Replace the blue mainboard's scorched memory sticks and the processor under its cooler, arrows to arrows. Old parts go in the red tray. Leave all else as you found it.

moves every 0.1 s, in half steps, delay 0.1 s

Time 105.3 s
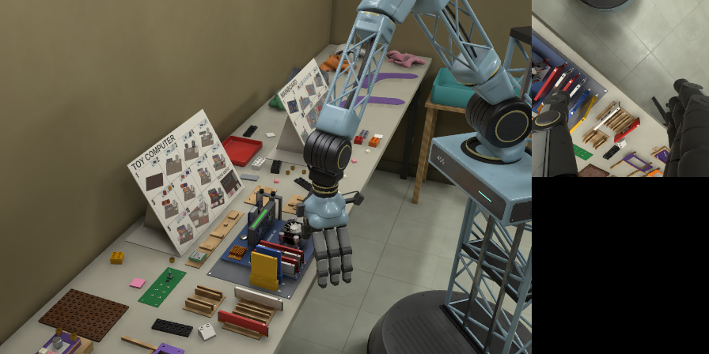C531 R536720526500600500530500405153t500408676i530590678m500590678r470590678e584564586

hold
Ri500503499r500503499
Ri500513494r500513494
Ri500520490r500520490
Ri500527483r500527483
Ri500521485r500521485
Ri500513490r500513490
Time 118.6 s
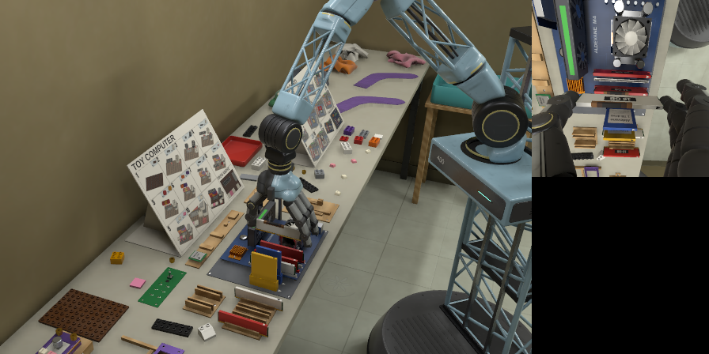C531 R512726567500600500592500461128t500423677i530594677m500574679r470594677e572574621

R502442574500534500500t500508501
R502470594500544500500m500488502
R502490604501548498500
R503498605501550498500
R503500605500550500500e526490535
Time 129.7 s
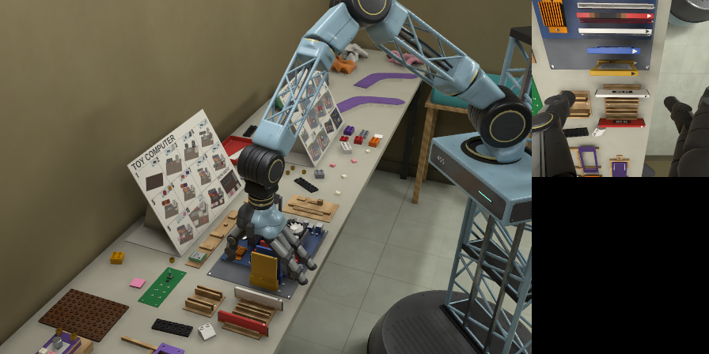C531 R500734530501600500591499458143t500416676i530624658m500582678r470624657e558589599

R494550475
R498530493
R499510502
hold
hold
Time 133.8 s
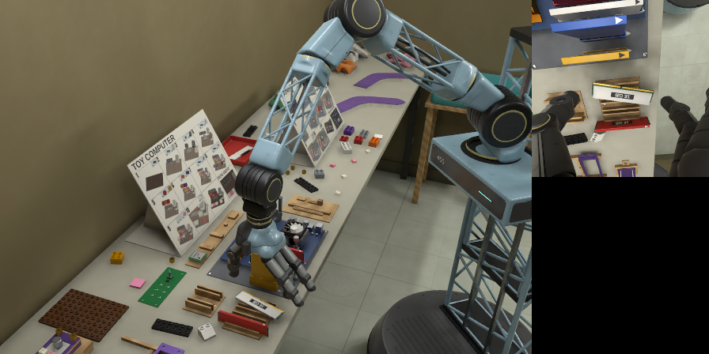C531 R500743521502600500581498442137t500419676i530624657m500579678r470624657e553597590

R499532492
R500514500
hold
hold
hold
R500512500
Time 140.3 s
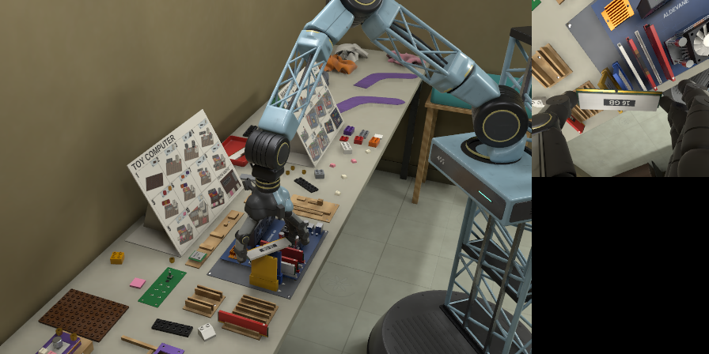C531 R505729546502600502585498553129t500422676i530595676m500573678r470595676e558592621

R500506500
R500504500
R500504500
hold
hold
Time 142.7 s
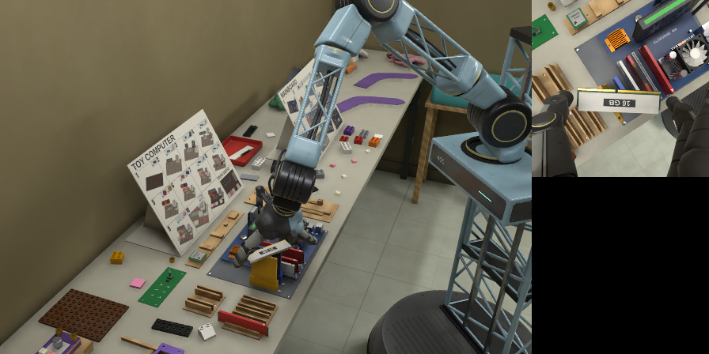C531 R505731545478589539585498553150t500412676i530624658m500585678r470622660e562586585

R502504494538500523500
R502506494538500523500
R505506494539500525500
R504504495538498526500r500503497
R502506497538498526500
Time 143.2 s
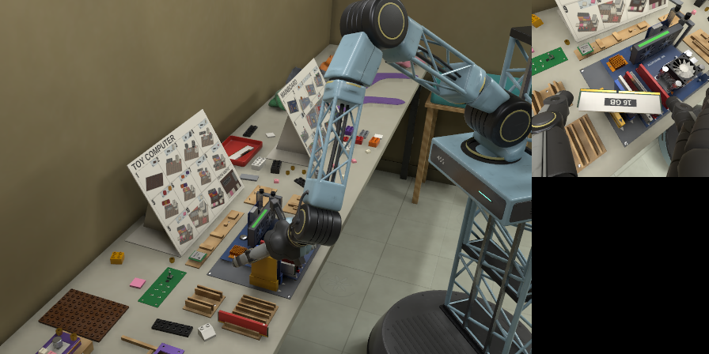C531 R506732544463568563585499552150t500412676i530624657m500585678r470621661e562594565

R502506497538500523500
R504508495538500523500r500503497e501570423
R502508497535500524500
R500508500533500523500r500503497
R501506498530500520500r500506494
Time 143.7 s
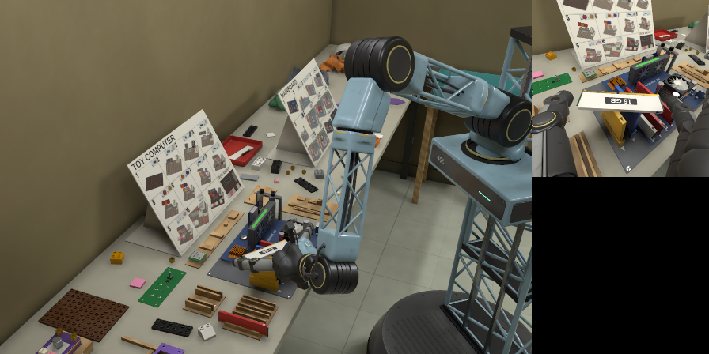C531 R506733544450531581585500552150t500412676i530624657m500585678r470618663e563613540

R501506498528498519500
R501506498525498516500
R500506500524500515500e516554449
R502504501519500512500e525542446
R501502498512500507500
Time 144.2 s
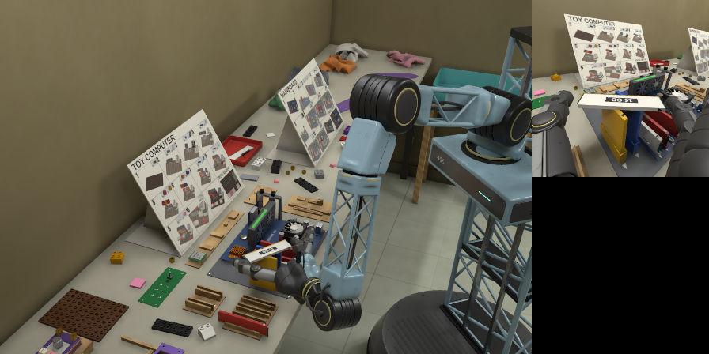C531 R506733544447504585585501553150t500412676i530624657m500585678r470619662e567627526

hold
hold
hold
R503500500t500501500m500499500
R504502498
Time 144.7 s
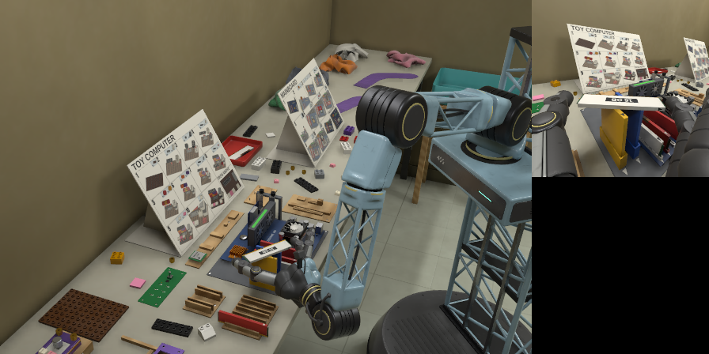C531 R506733543447500585585500553150t500412676i530624657m500585678r470619662e568628525

R504502498t500503501i500497502m500494502r500504496
Rt500500499i500500499m500499500r500506495
Ri500501499
Rt500502501i500500501m500496501r500504496
Rt500501500i500501499m500501500r500503498
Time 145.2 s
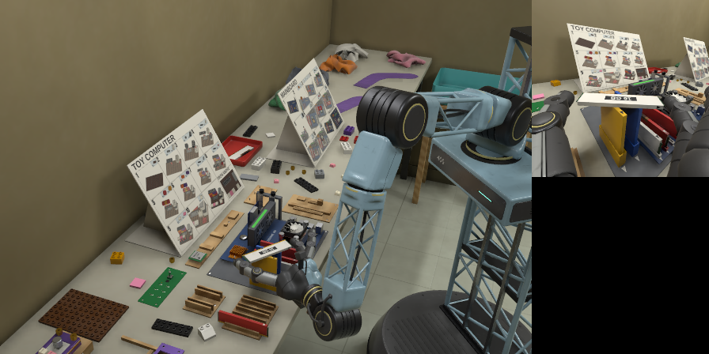C531 R506734543447500585585500553146t500414676i530624657m500583679r470623658e568629524

Rt500502500i500500501m500499500
R500498500t500500499i500501499m500502499
Rt500503499m500498499
R500498500t500507499m500494499
Rt500510500m500491500
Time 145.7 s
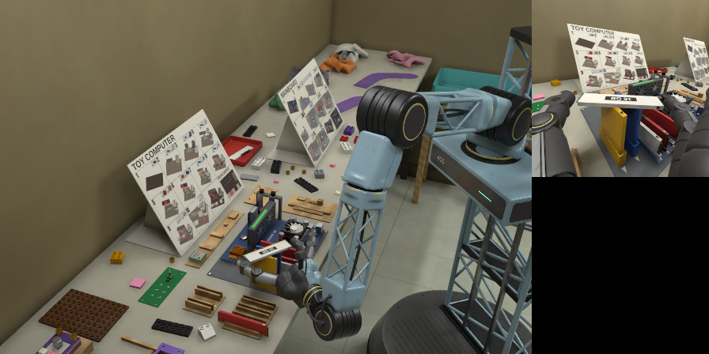C531 R506734543447500585585500553140t500417676i530625657m500580679r470624657e568628524

R500500500t500505501m500499500
Ri500498502m500495501r500499501
Rt500505502i500493506m500488503r500495504
Rt500508502i500493506m500483503r500491507
Ri500492506m500486502r500492506
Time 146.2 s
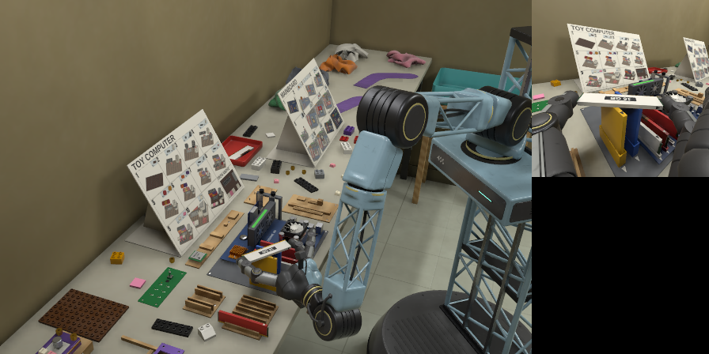C531 R506734543447500585585500553129t500422677i530621660m500574679r470620661e568628524

R500498500t500511501i500492506m500486501r500492506
R500494500i500492506r500492505
R502488501i500492505m500485501r500492505
R502482501i500492505m500484502r500492505
R500478500i500492505r500492505
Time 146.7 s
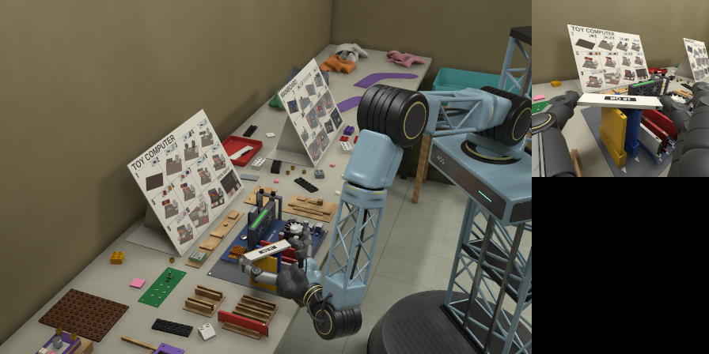C531 R507732543447500585585500553128t500423676i530610668m500574679r470609669e568627524

R500478500i500492505r500492505
R500484500i500493504r500493504
hold
hold
hold
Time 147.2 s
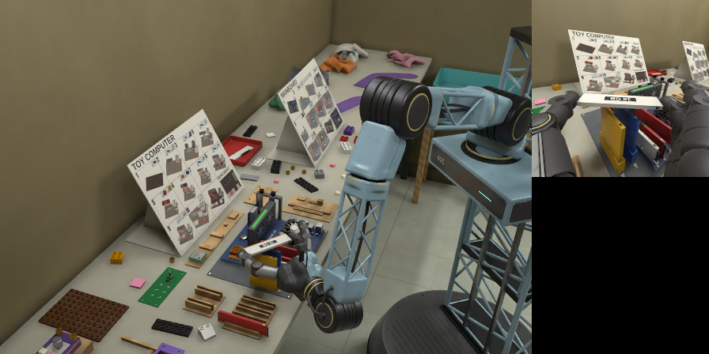C531 R507728543447500585585500553128t500423676i530599675m500574679r470598675e569623525

R501498506490506497500
R503494512476514492500
R503490520467520487500
R502490521462524487500
R502490521458526486500
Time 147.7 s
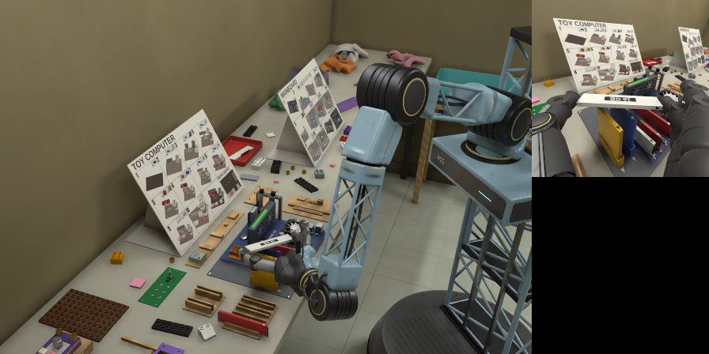C531 R507728545455515588589503545128t500423676i530598675m500574679r470597676e567616532

R503490522458526486500
R504490525458526486500
R504492525458526486500e482442597
R502490527456526485500
R502492527457526487500
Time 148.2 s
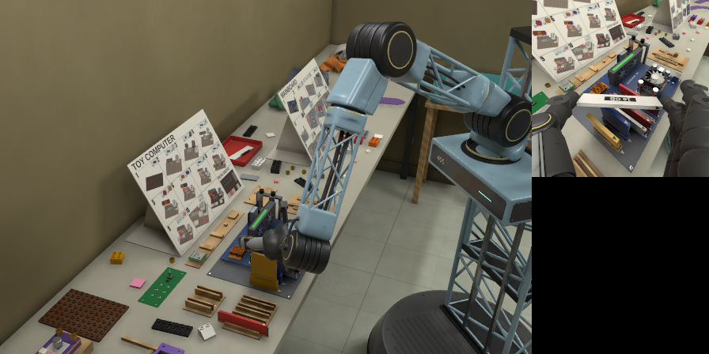C531 R509726551483556581598504519128t500423676i530598675m500574679r470597676e562597559

R504500525458526493500
R505508526456524499500
R504514528455524503500
R506520529455526503500
R507524528456526505500
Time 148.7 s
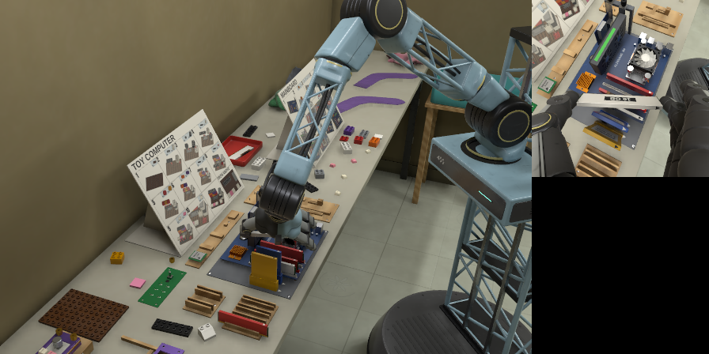C531 R510728558499584554600504494128t500423676i530598675m500574679r470597676e563585583

R507526528455526506500
R508526529454524508500
R507528530455524506500
R508528529455524506500
R508526526460524507500
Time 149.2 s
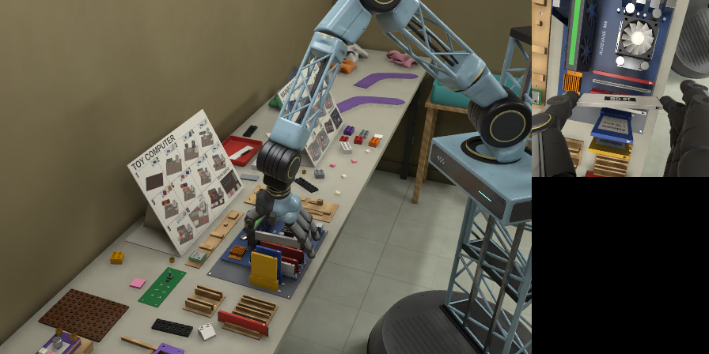C531 R512736564502599517595504470128t500423676i530598675m500574679r470597676e566580607

R507524518474514505500
R502524507
R501516498
R500506500
hold
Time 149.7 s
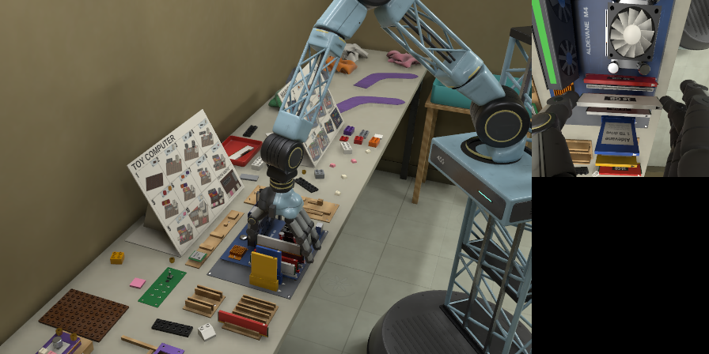C531 R513741566500600502592501461128t500423676i530598675m500574679r470597676e565581614

hold
R500516500498500499500
R500530500
R500524500
hold
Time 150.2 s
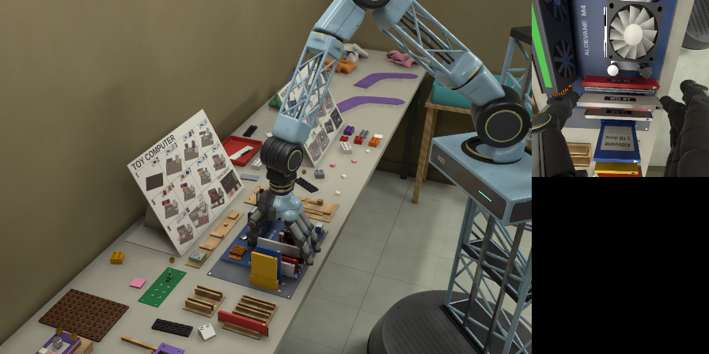C531 R512745567500600501592500461128t500423676i530598675m500574679r470597676e563584614

hold
hold
R500508500
R500514500
R500512500
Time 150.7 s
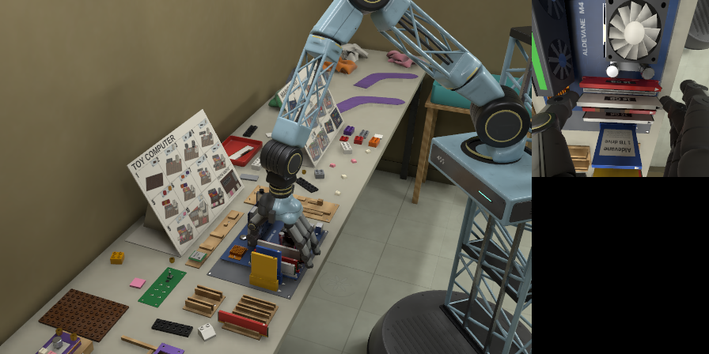C531 R513746567500600501592500461128t500423676i530598675m500574679r470597676e562584614

hold
hold
hold
hold
R500502503
R500504503
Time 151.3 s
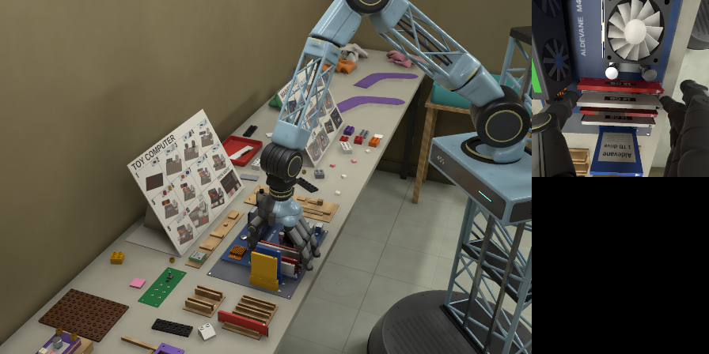C531 R513748567500600501592500461128t500423676i530598675m500574679r470597676e562585613

R499506502
R500506500
R500506500
R500504500
R500502500
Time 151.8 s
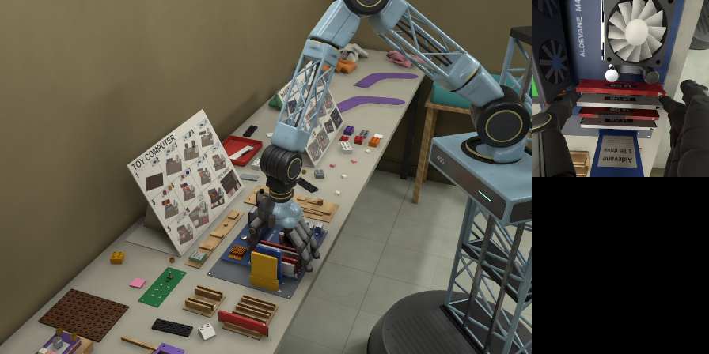C531 R512749567500600501592500461128t500423676i530598675m500574679r470597676e561586613

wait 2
Rt500505501i500499500m500492501
R500498500t500501500i500499500m500500501
Rt500499500i500501500m500501500
R500500500i500501500
Rt500498500m500499500
R500496500m500501500
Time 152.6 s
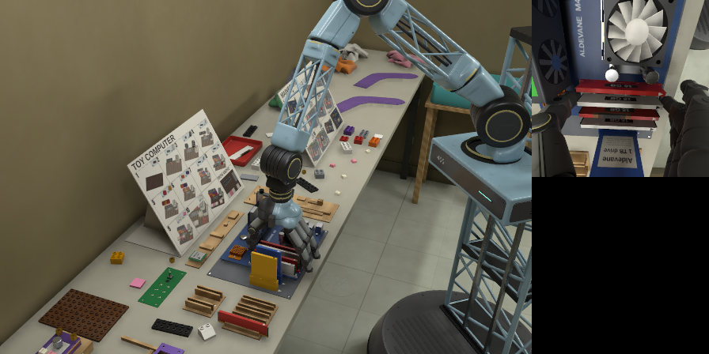C531 R513749567500600501592500461132t500421676i530599675m500576678r470597676e561586613

R500484500t500497501m500503500
R502472501
R502468501t500498500i500511494m500504500r500511494
R500470500t500499500i500518488r500516490
R498482499t500499500i500518488r500516490
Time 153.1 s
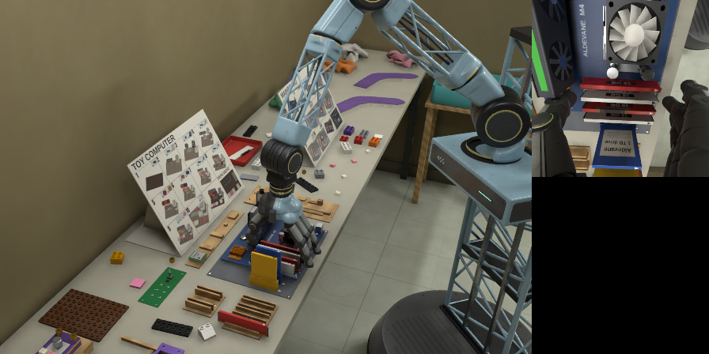C531 R513743567500600501592500461140t500418676i530605672m500581678r470603673e564582615

Rt500498500i500514489m500501500r500514490
Ri500509492r500512491
Ri500505496r500508493
Ri500503497r500505496
Ri500503497
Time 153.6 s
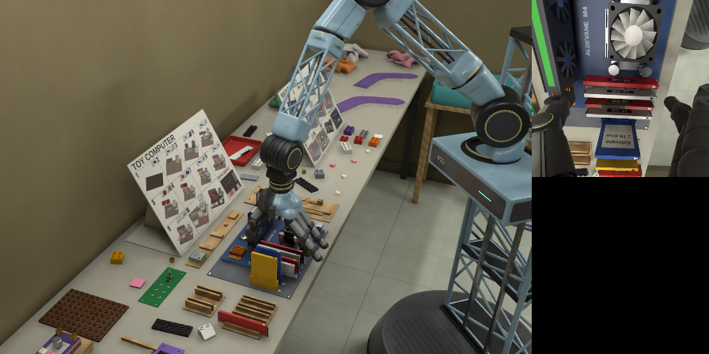C531 R513742567500600501592500461143t500416676i530619662m500582678r470622659e564582615

R500498500498502499500t500502500i500505495m500498500
R500492500497500498500t500506500m500494500
R498490499497500498500t500509500i500507494m500491500
Rt500510500m500490500
Rt500508500m500490500
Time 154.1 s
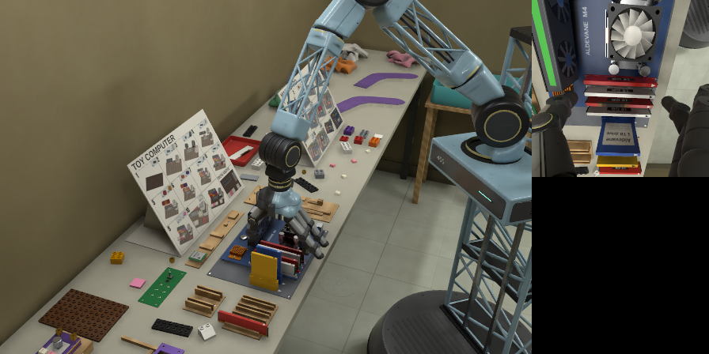C531 R512741567501600499592498461128t500423676i530621660m500574678r470624657e565582617

R500504500t500506500m500490500
Rt500505500m500489500
R500504500t500506499m500489499
Rt500507499m500489500
R502504501t500508499m500489500
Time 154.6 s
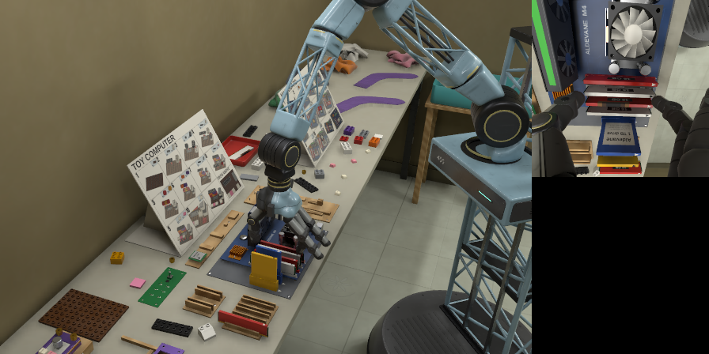C531 R512741567501600499592498461105t500432676i530625657m500559678r470624657e564582617

Rt500508500m500495500
R500504500t500509500m500496500
R500504500t500509500
R500506500t500498500m500499500
R500508500t500499500i500499501m500493499r500499501
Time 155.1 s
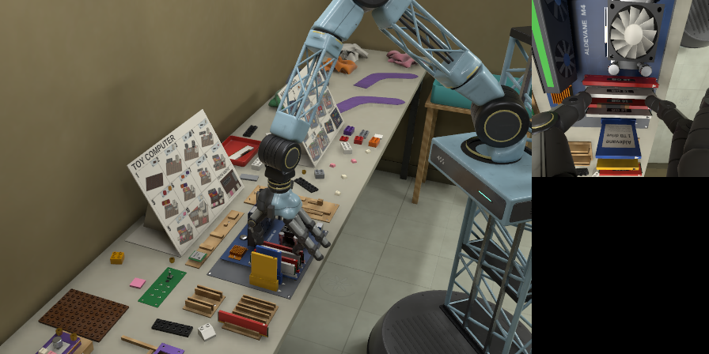C531 R512743567501600499592498461082t500444676i530625657m500550678r470624657e564583617

R500512500t500502500i500500499m500499500r500500499
R500520500t500505500
R500530500i500501499
R502536501t500501500
R500538500t500505500i500503497m500493501r500504497
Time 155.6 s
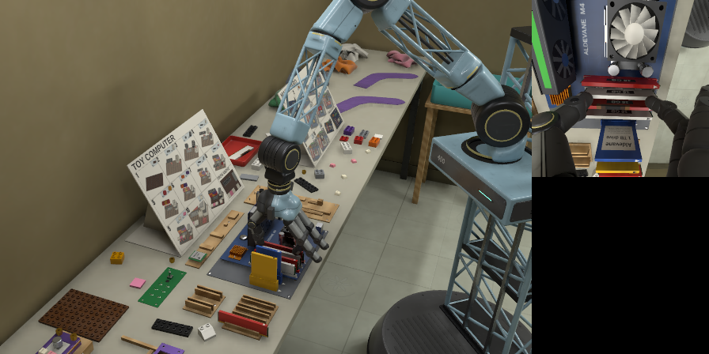C531 R512744567502600499592498461083t500444675i530621660m500550676r470620661e563584617

R503540500t500508500i500499501m500486501r500501500
R503540500t500511500i500494505m500482501r500495504
Ri500492506r500491507
Ri500492506r500491506
Ri500493505r500495504
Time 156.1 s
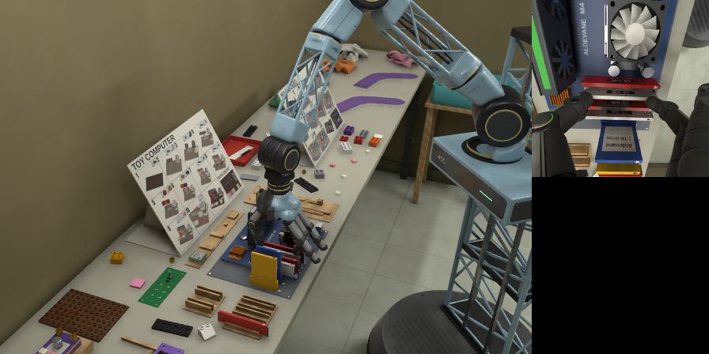C531 R512744567502600499592498461083t500444675i530614666m500551675r470612667e563584617

Ri500492505r500499501
hold
Rt500509501i500497502m500485502
R501534498t500497503i500506496m500500505r500505496
R501524498t500480503i500513490m500521505r500510493
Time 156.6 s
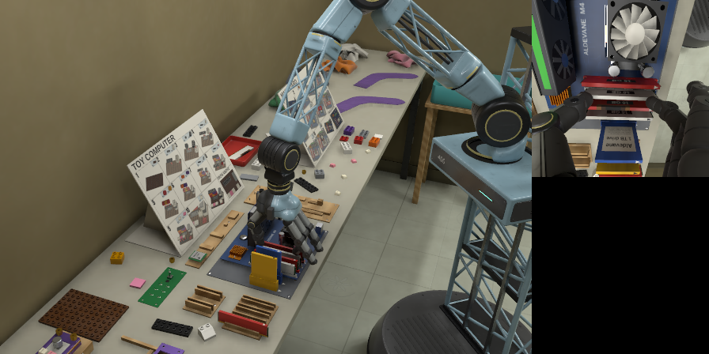C531 R512744567502600499592498461083t500444675i530607670m500550676r470609670e563584617

R501512498t500475501i500513491m500531502
R501500498t500471499i500513490m500537500r500509493
R503488500t500474496m500538496r500505496
R500472500t500489497m500513497r500505496
R502470501t500498499m500498500r500505496
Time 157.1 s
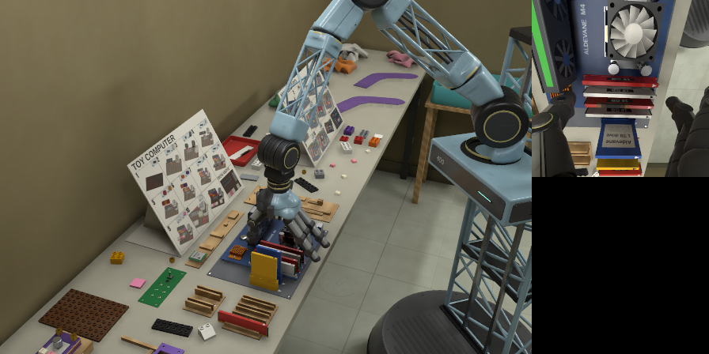C531 R512740567501600499592498461152t500414676i530624658m500589677r470617664e565582617

R498482493r500505496
R489496474502500501500t500501500m500496501r500505495
R485510466r500504496
R490520477502500501500r500505496
R496518495m500499500r500505496
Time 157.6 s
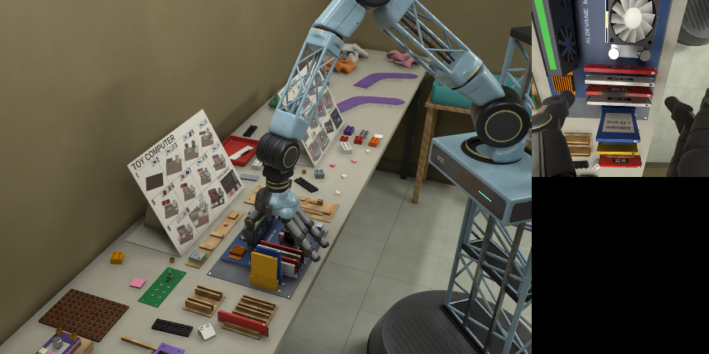C531 R510740562501600500592499461145t500415675i530624657m500583678r470621660e564582614

R502510501
hold
hold
R499518502
R497536500
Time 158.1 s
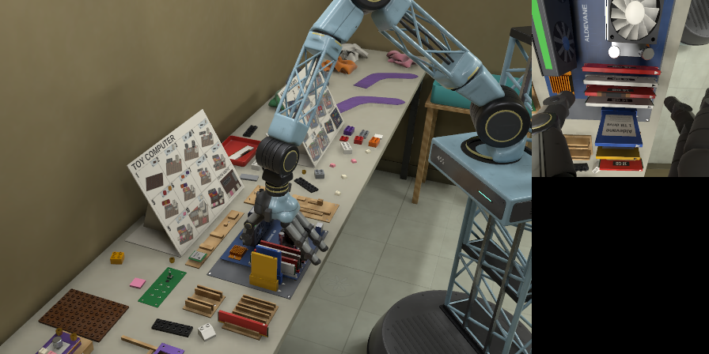C531 R510742562500600500592500461143t500416675i530624657m500582678r470623658e562584613

R498542499
R501534498
R500520500
hold
hold
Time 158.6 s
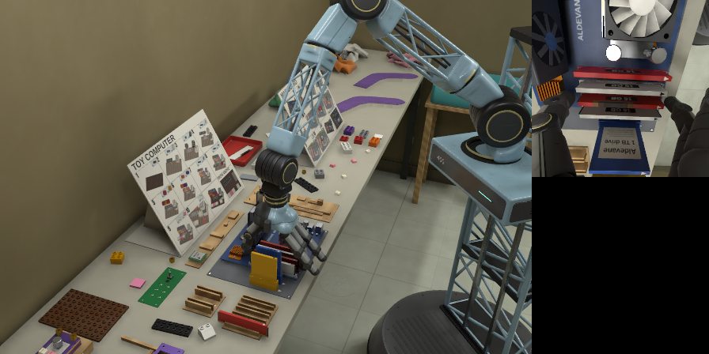C531 R510750562501600500592500461143t500416675i530624657m500582678r470623658e559588611

hold
Rt500504500m500496500
Rt500507500m500493500
Rt500510500m500491500
Rm500499500
R500500500t500501502i500499501m500493502r500500499
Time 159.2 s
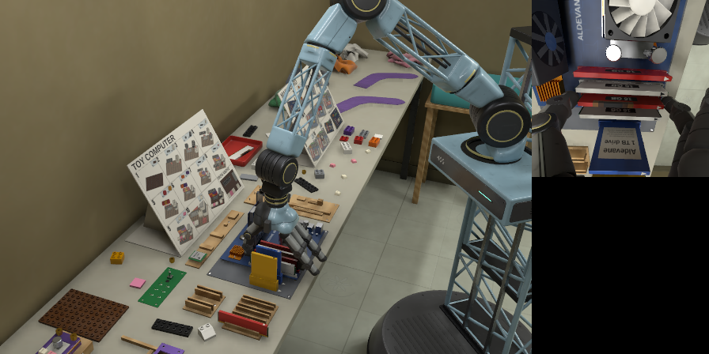C531 R510750562500600500592500461130t500424675i530624657m500577678r470623658e559588611

Rt500507503i500496503m500479503r500497502
Rt500516504i500492507m500466503r500494505
Rt500518503i500492506m500467502r500494505
Rt500521502i500492506m500465501r500495504
Ri500492506r500495503
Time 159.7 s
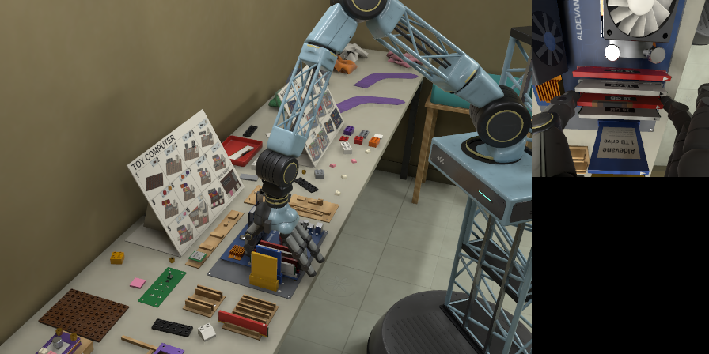C531 R510750561500600500592500461127t500424677i530615665m500574679r470613667e559588611

Ri500492505r500496503
Rt500519502i500492505r500497502
Ri500493504r500496503
Ri500492504r500498501
hold
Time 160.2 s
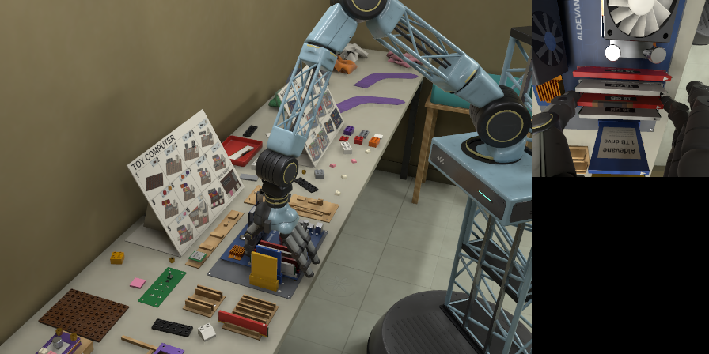C531 R510750561500600500592500461127t500424677i530603672m500575679r470607671e559588611

Ri500494503
Ri500494503r500497502
Rt500530501i500497501m500448497
Rt500536500i500498501m500440494
Rt500537501m500439494r500499500
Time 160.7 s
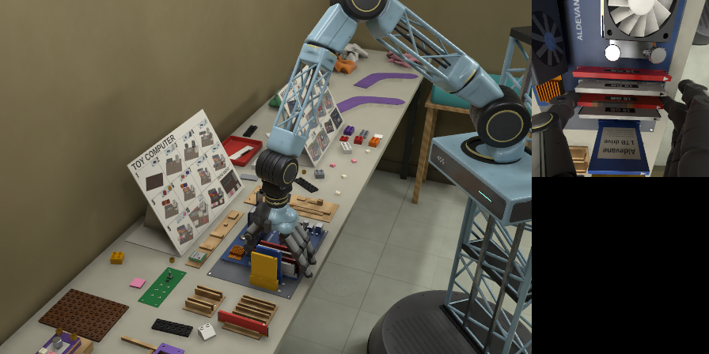C531 R510750561501600500592499461126t500425677i530596676m500574678r470604673e559588611

Ri500499500m500439494r500501499
Rr500500499
Ri500499500r500497501
Rr500495502
R499494502r500494503e503498510
R499482502r500494503
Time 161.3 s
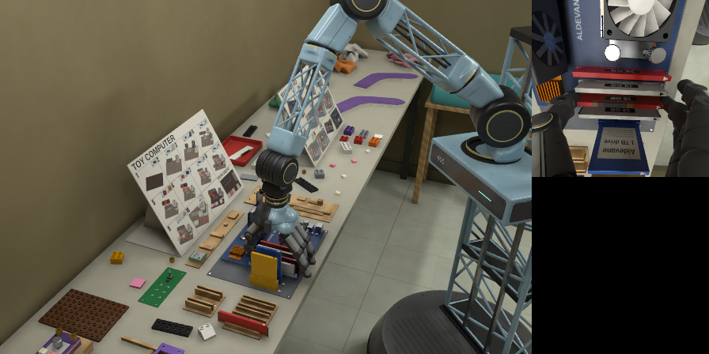C531 R510750561501600500592500461126t500425677i530594676m500574679r470600674e559588612

R499478502
R497480500
R500494500
hold
hold
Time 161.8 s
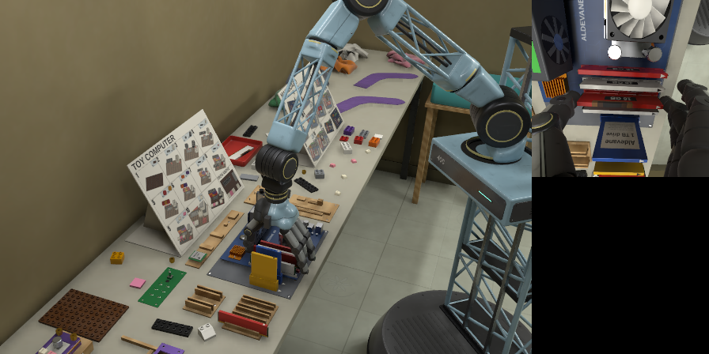C531 R510747562500600500592500461126t500424677i530594676m500574679r470595676e560587613

R502490501t500531501i500499501m500448497r500498501
R500476500t500524502i500498501m500458500r500497501
R502446501500502500500t500517502m500468501
R501418506500506500500t500514502m500473502r500499500
R500402520500510500500t500512502i500501500m500477502r500501499
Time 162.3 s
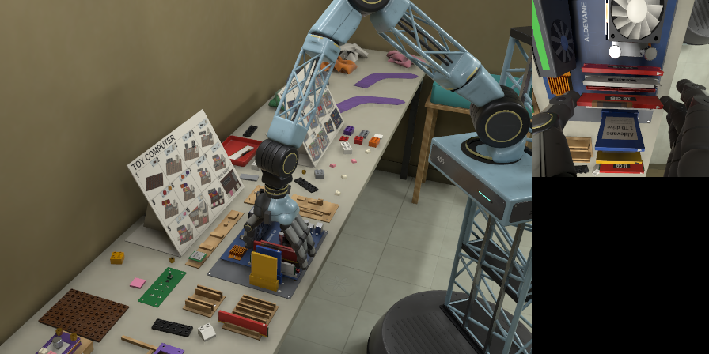C531 R510738562500600500592500460127t500423677i530593677m500574679r470592677e566580615

R499402534500514500500t500511502m500480502
R497424563500522500500t500510502m500482502
R498450589499528502500t500509502m500484502r500501500
R498478606499530502500t500509501m500485501
R497496610500530500500t500509501m500486501
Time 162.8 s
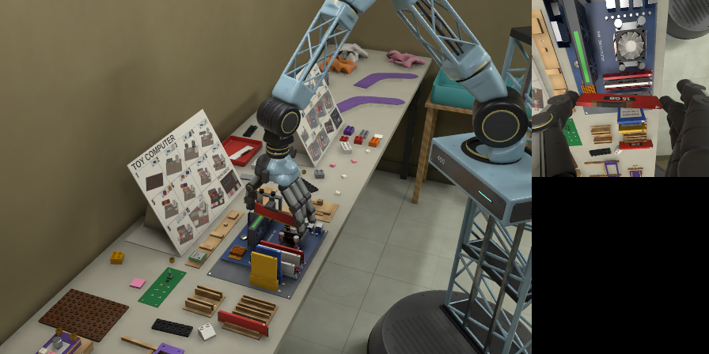C531 R510719575499600500584501445128t500422677i530594677m500573679r470594676e579569622

R497506610500528500500t500508501m500487501
R497508610500528500500
R496508612500530500500m500488502
R495508609500530500500
R497508610502528501500
